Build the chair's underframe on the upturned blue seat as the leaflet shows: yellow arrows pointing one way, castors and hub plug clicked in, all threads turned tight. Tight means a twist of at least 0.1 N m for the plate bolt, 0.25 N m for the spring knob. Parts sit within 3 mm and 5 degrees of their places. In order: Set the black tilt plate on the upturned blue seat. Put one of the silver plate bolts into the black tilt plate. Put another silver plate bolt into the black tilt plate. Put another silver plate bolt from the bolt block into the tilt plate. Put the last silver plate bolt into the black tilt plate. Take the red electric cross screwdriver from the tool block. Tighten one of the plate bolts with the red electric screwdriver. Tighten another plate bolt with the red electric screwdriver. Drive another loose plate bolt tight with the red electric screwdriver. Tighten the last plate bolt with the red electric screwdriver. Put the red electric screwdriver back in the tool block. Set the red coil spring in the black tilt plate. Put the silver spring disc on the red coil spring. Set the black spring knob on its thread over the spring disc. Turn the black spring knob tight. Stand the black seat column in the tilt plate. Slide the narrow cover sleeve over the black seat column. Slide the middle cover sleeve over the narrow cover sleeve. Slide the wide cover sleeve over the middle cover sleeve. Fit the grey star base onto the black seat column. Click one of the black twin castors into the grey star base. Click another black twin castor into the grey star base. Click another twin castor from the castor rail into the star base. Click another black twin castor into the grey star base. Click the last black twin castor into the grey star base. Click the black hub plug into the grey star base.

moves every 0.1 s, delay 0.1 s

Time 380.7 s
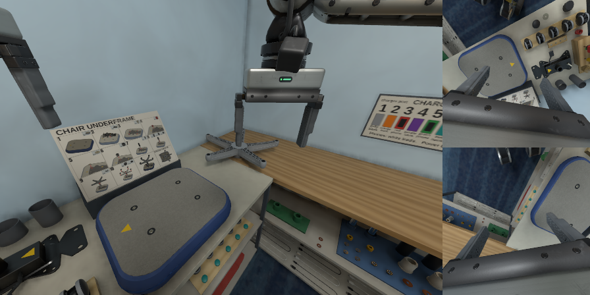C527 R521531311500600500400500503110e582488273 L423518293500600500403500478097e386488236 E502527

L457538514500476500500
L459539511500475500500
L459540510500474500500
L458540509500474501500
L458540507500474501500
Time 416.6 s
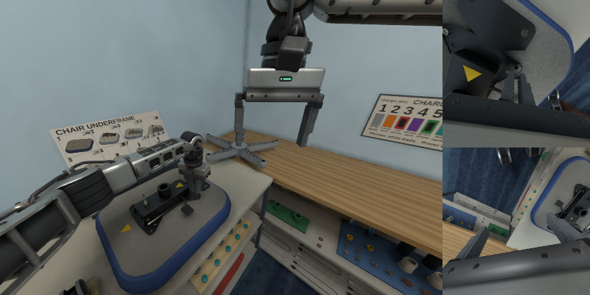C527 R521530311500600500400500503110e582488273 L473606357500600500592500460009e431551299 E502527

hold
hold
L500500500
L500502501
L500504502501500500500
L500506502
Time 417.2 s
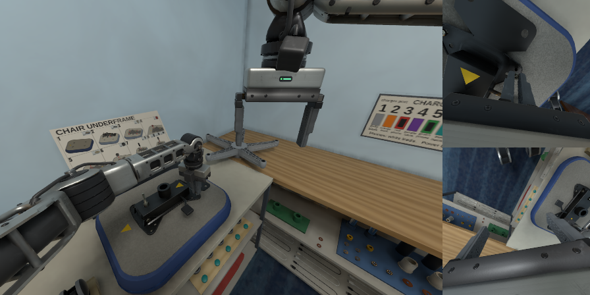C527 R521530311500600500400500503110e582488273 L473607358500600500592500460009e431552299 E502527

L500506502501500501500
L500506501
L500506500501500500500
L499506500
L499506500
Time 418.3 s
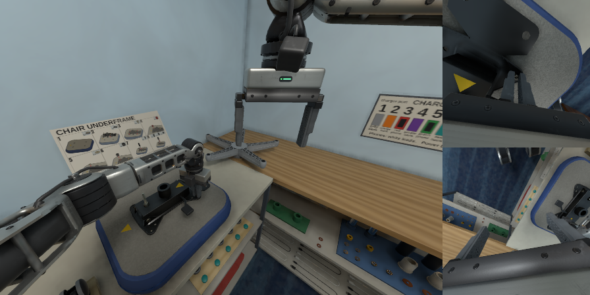C527 R521531311500600500400500503110e582488273 L473612358500600502592501460009e431554298 E502527

hold
hold
hold
L500500500500500500510
L500497500499500499500
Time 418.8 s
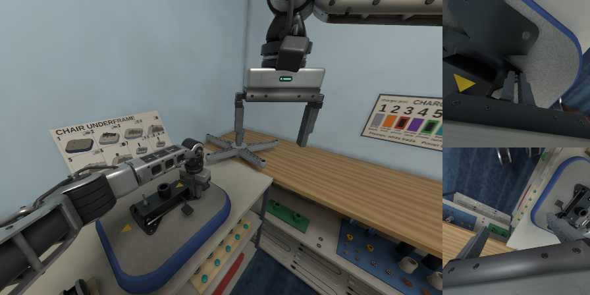C527 R521530311500600500400500503110e582488273 L473612358500600502592501460009e431554298 E502527

L500482499
L497465497500500500506
L487457486500502500500
L475460474500503500500
L464470465500504500500
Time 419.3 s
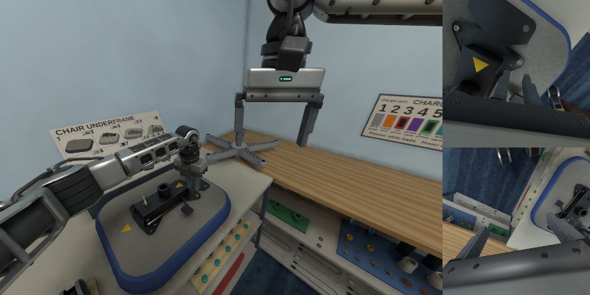C527 R521530311500600500400500503110e582488273 L471599355501600501591500459025e426549298 E502527

L460479459499504500500
L457488456499504500500
L456493456499504500500
L455496455499504500500
L455498456499505500500
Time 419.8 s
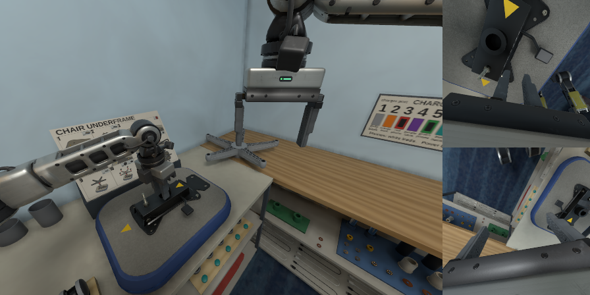C527 R521530311500600500400500503110e582488273 L448588332501600502588500452025e398547285 E502527

L455501456499505500500
L455503457498505500500
L454505457498505500500
L454507458499505500500
L454508458499504500500
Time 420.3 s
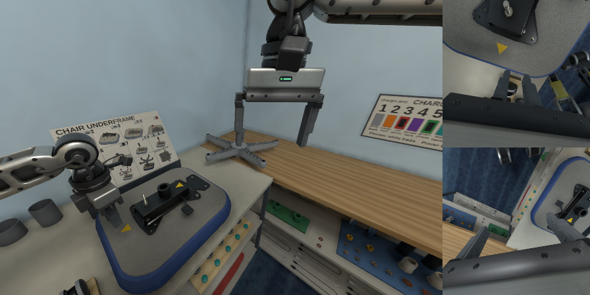C527 R521530311500600500400500503110e582488273 L423589309501600501583500444025e376544259 E502527

L454509459499504501500
L454511460499505501500
L453512461500505500500
L453514462500505500500
L454516463499505500500e507478451
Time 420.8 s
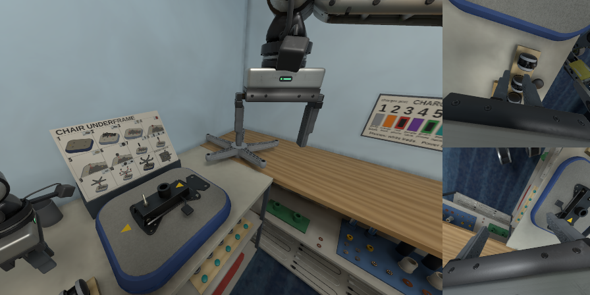C527 R522530311500600500400500503110e582488273 L398595288501600501578500437025e368532225 E502527

L454519464499505500500e510481459
L453522466500505500500e510485465
L454526468500505501500
L458530471500505501500
L467532478499505501500
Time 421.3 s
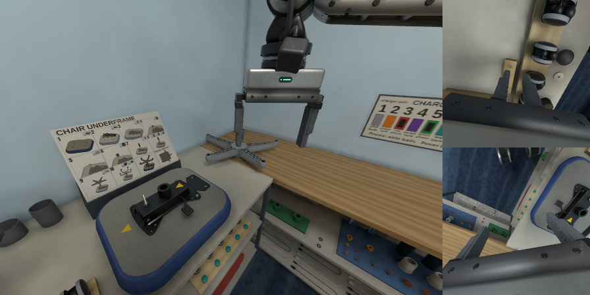C527 R521531311500600500400500503110e582488273 L374608269500600500572500430025e373523204 E502527

L476529486500504500500
L487521493500503500500
L495513497
hold
hold
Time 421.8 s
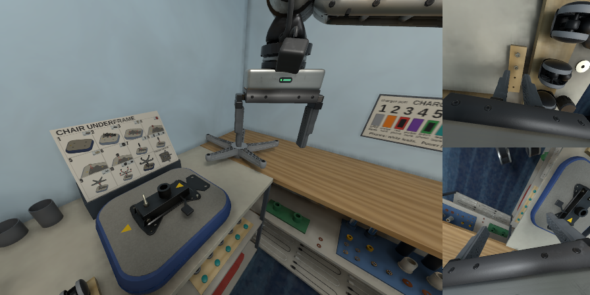C527 R522531311500600500400500503110e582488273 L365619264500600500568500426025e372523205 E502527

hold
hold
hold
L501500500
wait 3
L500511501
L499521501
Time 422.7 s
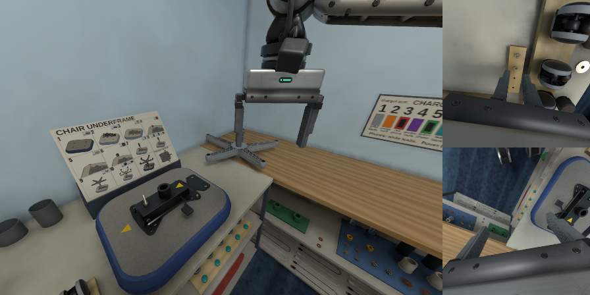C527 R521531311500600500400500503110e582488273 L365619264500600500568500426025e372523205 E502527

L499523500
L500518500
L500511500
L500507500e499506502
hold
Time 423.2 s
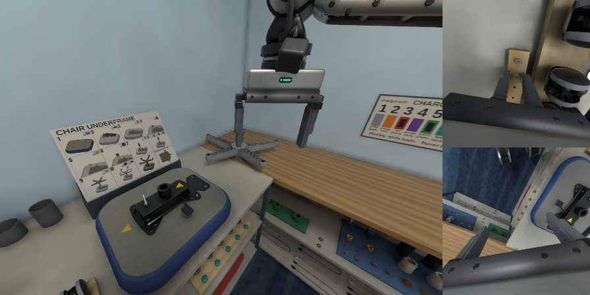C527 R521531311500600500400500503110e582488273 L365629264500600500568500427025e370526210 E502527

hold
hold
L500500500500501500475
hold
hold
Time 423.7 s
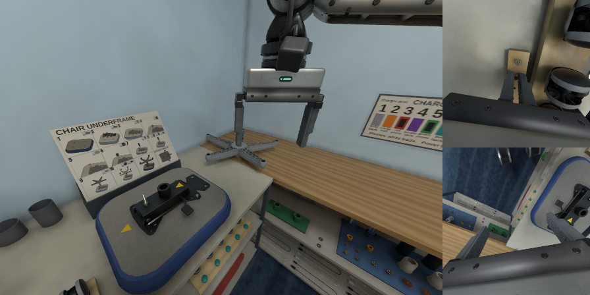C527 R521531311500600500400500503110e582488273 L365629264500600500567500426010e370526210 E502527

hold
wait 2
L500488500
L501474501501498501500
L506463507501488501500
L512459516500479500500
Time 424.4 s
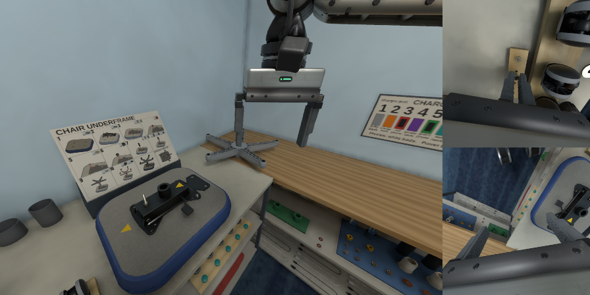C527 R521531311500600500400500503110e582488273 L366622264499600500569501428009e371524207 E502527

L523462527499478499500
L534469534500481500500
L541476538500484500500
L544482539500486500500
L547487538500487500500
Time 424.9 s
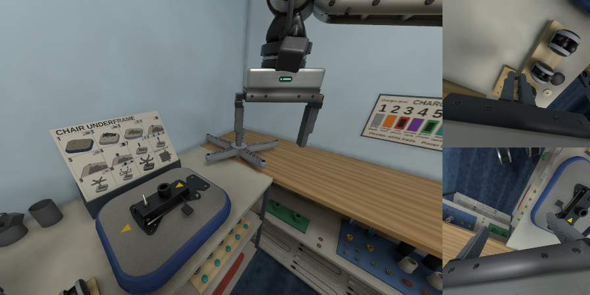C527 R521531311500600500400500503110e582488273 L381605281499600500590501457009e370525211 E502527

L548490537500487500500
L549493537500488499500
L550495536500488499500
L550497535501489500500
L550499535501489500500e514520555
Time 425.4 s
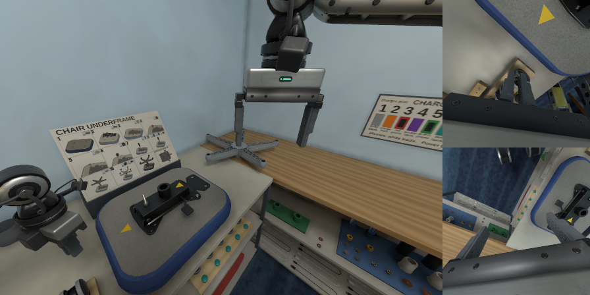C527 R521531311500600500400500503110e582488273 L408600300500600499598500478009e369538237 E502527

L551502534500490500500
L550503532500491500500
L545507528500491500500
L539509524501492500500
L529511518501494500500
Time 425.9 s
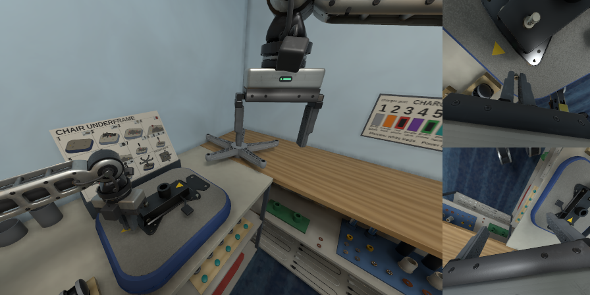C527 R521531311500600500400500503110e582488273 L433602317499600499600501496009e380548266 E502527

L520512512500496500500
L510511506500498499500
L504507502
L500503500
L500501500
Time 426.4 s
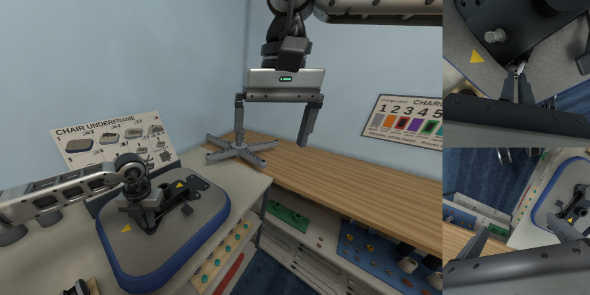C527 R521531311500600500400500503110e582488273 L441607322500600500600500501009e387553274 E502527

hold
hold
L500501500
L500504500501499501500
L499506499
L499505499501500500500
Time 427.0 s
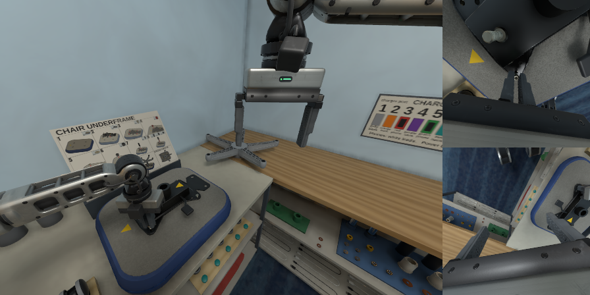C527 R521531311500600500400500503110e582488273 L441608322499600501600501501009e387553274 E502527

L500505500
L500506500501500500500
L500506500
L500506500
L500506500
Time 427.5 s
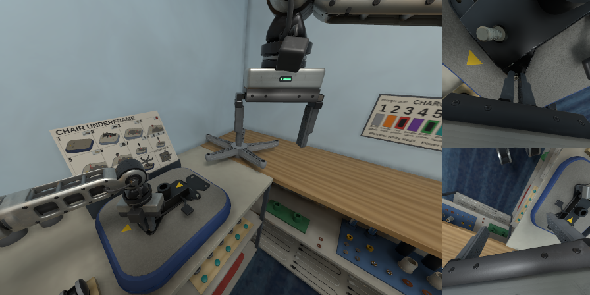C527 R521531311500600500400500503110e582488273 L441611321499600502600501501009e387554273 E502527

L500506500
L500500500
hold
hold
hold
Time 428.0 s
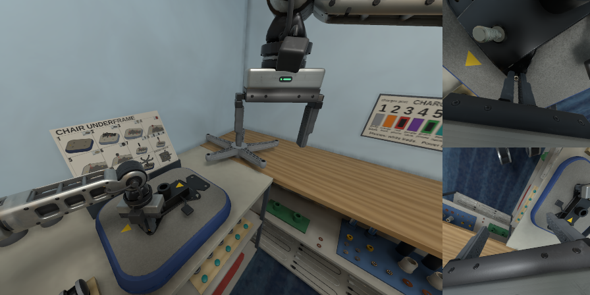C527 R521531311500600500400500503110e582488273 L441612321499600502600501501009e387554273 E502527

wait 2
L500500500500500499510
L500497500
L500483500
L498469498500500500505
L484467490500498500500
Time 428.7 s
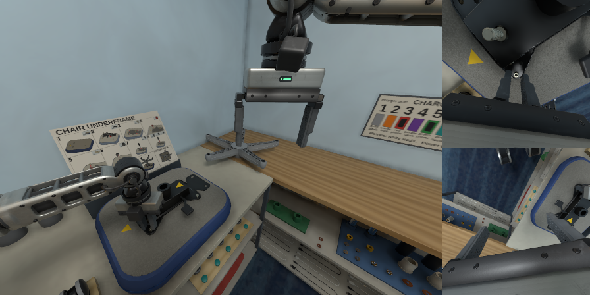C527 R522531311500600500400500503110e582488273 L441607321500600502600500501025e387554273 E502527

L468475480500495500500
L457488474499492500500
L454500470499490500500
L454507469499488500500
L454510468500486500500
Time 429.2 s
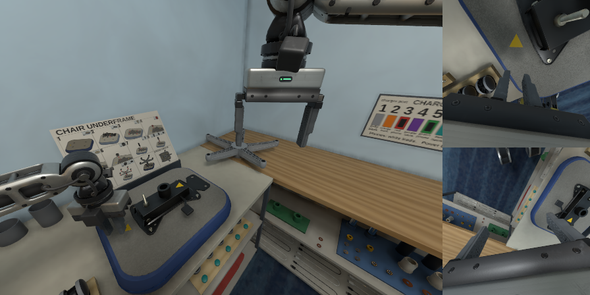C527 R521531311500600500400500503110e582488273 L422599309500600501599500514024e375546257 E502527

L455512468500484500500
L456514468499483500500
L456515468499481500500
L457515467500480500500
L457516466500479500500
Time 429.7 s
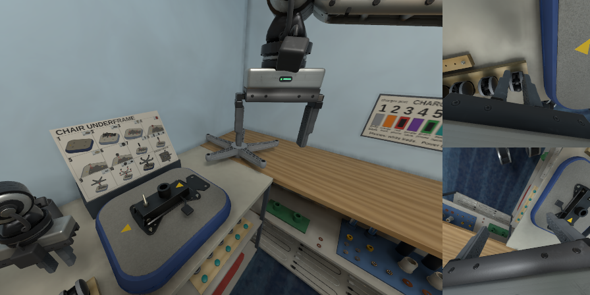C527 R521531311500600500400500503110e582488273 L397607292500600501589500545024e368535230 E502527

L458516466499478500500e504481467
L459517467499476500500e505485470
L461517468500476500500
L468515472500479500500
L476512479500482500500
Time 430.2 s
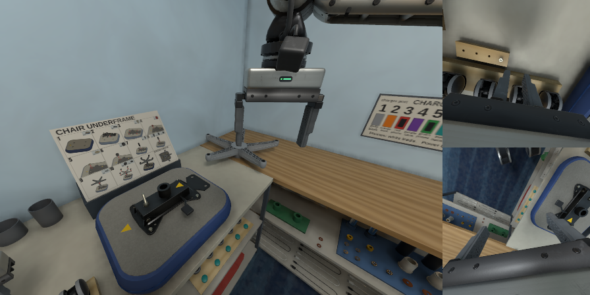C527 R522530311500600500400500503110e582488273 L376615274500600500563500578024e370525213 E502527

L485509487500488500500
L492505493499493500500
L497502497
hold
hold
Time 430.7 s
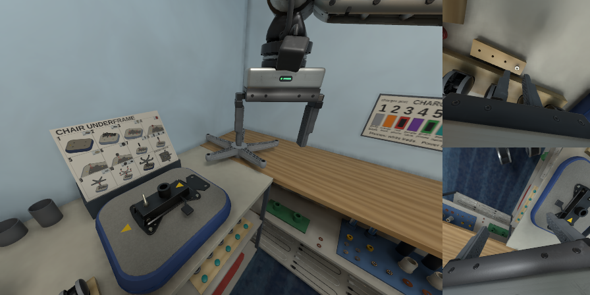C527 R521530311500600500400500503110e582488273 L370619269500600500549500587024e371522210 E502527

L500511501
L500522502501500500500
L500523502
L500517501
L500512500
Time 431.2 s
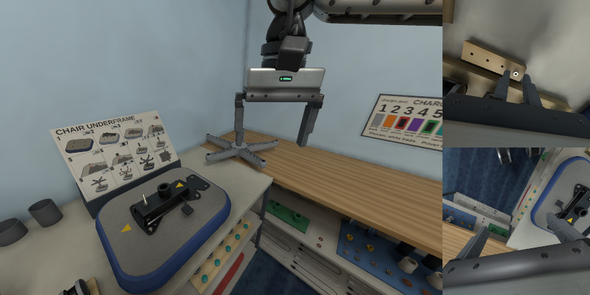C527 R521530311500600500400500503110e582488273 L370626269500600500549499587024e370525213 E502527

L500507500
L500503500
hold
L500500500
L500500500500500500476
hold
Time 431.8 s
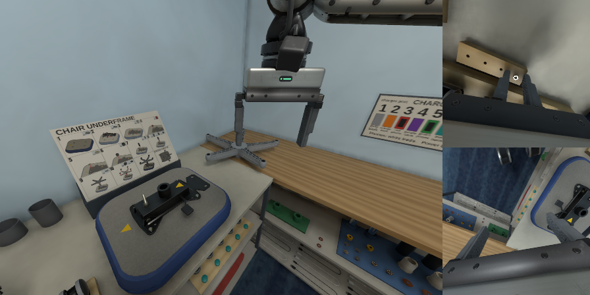C527 R521530311500600500400500503110e582488273 L370629269500600500549500587024e369526216 E502527

hold
hold
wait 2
L500487500
L502475503499499500500
L510473521499496500500
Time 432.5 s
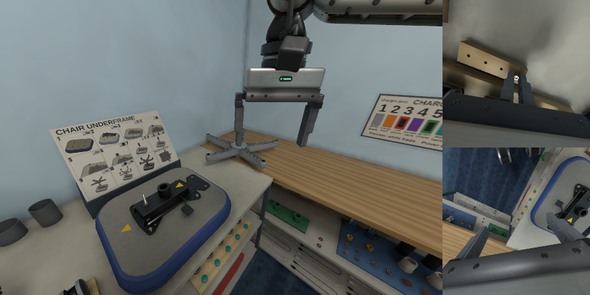C527 R521530311500600500400500503110e582488273 L370629269500600500549500587010e370525214 E502527

L520477540499494500500
L526478551500494500500
L527478552500495500500
L527478551500496500500
L528479552500496500500
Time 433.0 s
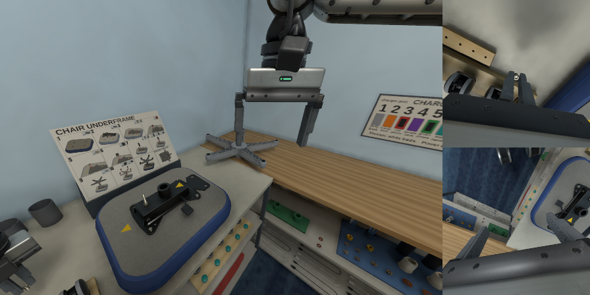C527 R522530311500600500400500503110e582488273 L379615287500600500542500591010e368531224 E502527

L529480551500497500500
L530480551500497500500e509519549
L530481551501497500500
L531482551501497500500
L533486550500497500500
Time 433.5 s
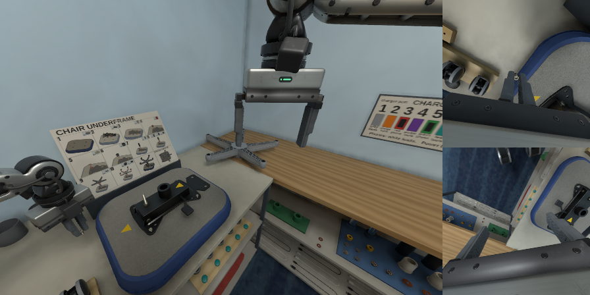C527 R521531311500600500400500503110e582488273 L396603317500600499536500593010e372543249 E502527

L533490549
L531499543500498500500
L526508536501498500500
L518517523501498500500
L509520512
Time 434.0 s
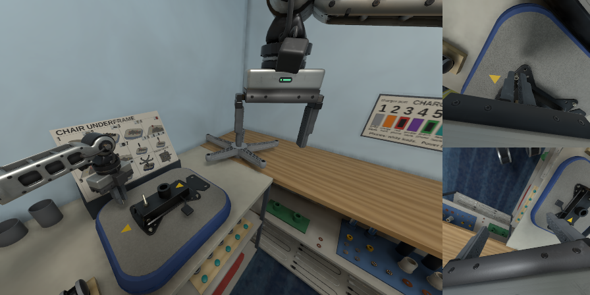C527 R521531311500600500400500503110e582488273 L412600341501600499531501595010e386549274 E502527

L503516504
L501509501
L500504500
hold
hold
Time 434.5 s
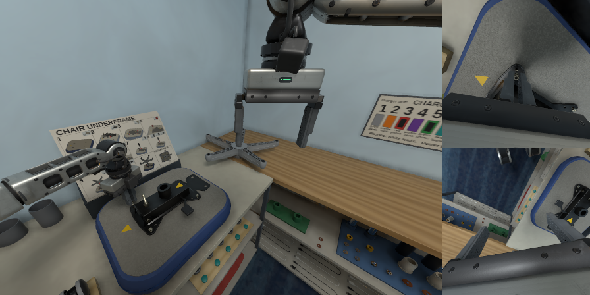C527 R521531311500600500400500503110e582488273 L415607344501600500531500595010e389551277 E502527

hold
L500501500
L500504500501500501500
L499506500501500502500
L499506500
L499505501501500501500
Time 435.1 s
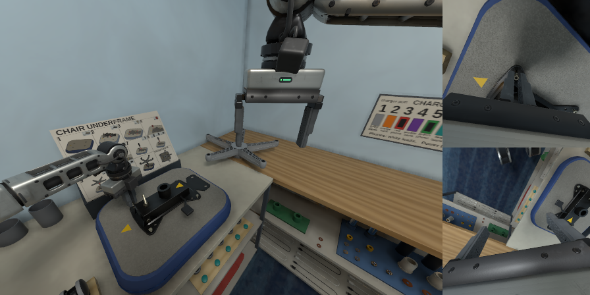C527 R521531311500600500400500503110e582488273 L414609344499600500530500595010e389552276 E502527

L500505501
L500506500
L500506500
L500506500
L500506500
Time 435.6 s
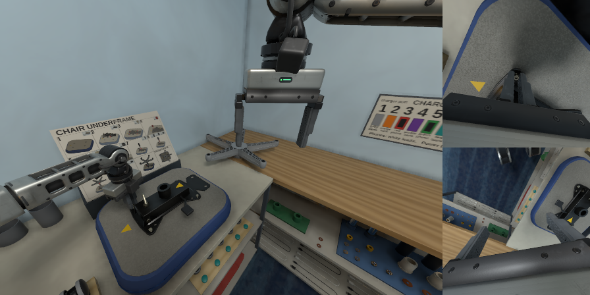C527 R521531311500600500400500503110e582488273 L414612344498600501530499595010e389553276 E502527

L500505500
hold
L500501500
hold
hold
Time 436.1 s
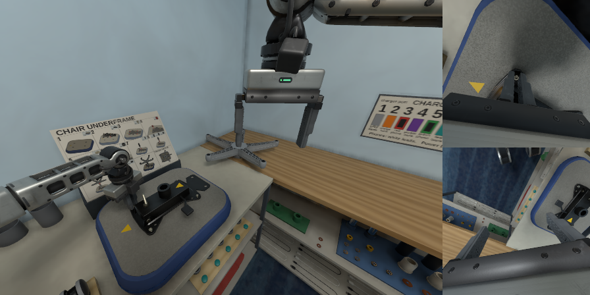C527 R521531311500600500400500503110e582488273 L414612344498600501530499595010e390553276 E502527

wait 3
L500501500499500500510
L499498499
L498486497
L495473493500503500540
L483475478499510499540
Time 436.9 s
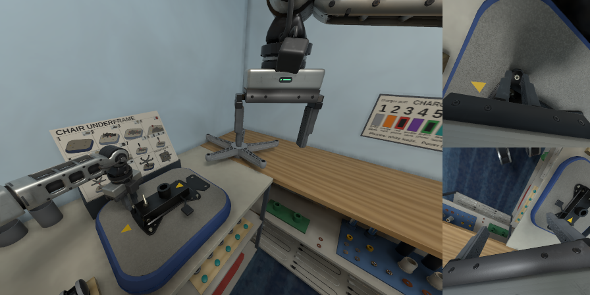C527 R522531311500600500400500503110e582488273 L414610344498600500530500595020e389552276 E502527

L470485462498516497517
L464490454498520496500
L463491453498523496500
L464490454497524496500
L463490455496525496500
